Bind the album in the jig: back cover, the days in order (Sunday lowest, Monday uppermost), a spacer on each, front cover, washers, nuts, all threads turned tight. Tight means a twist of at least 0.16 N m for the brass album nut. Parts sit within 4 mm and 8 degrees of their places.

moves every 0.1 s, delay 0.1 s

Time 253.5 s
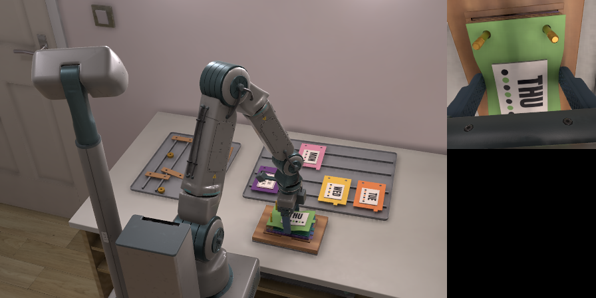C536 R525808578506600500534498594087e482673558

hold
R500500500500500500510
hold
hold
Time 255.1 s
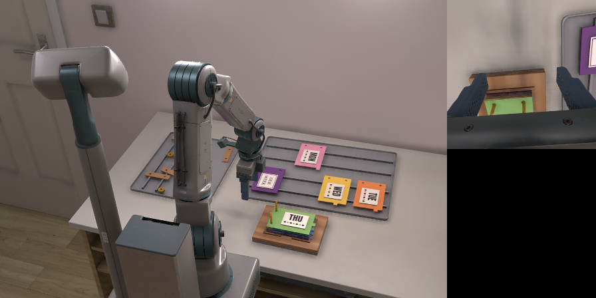C536 R492791600497600502535499594067e464666547

R445509541502500505472
R445510542502500505500
R445512541502500505500
R445512541503500505500
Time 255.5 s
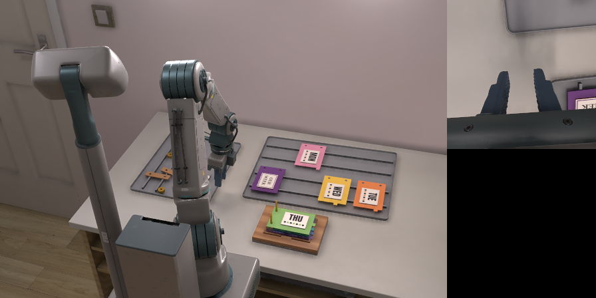C536 R468795615491599504535500594029e458669556

R445512542503500505500
R446511542502500505500
R446512542502500505500
R446512541503500505500
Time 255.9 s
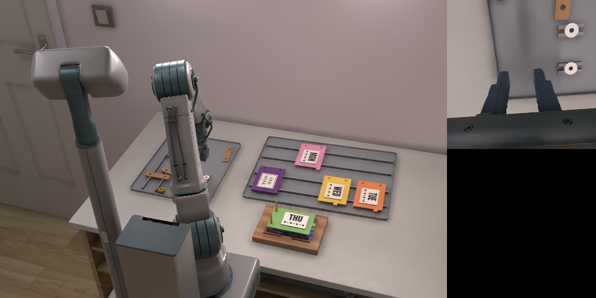C536 R445800630484599506535500594029e451675566

R446512540503500505500
R448512540502500505500
R455514536502500504500
R463515529502500503500
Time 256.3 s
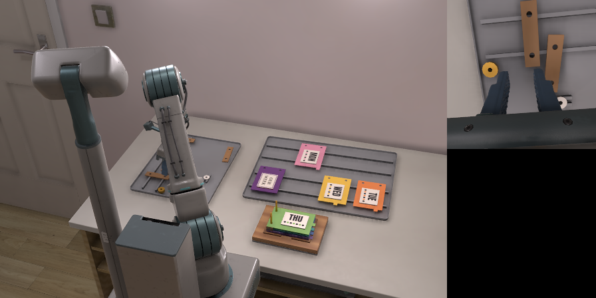C536 R422805644477597508534501594029e442684576

R474514520502500503500
R484511513
R493506507
hold
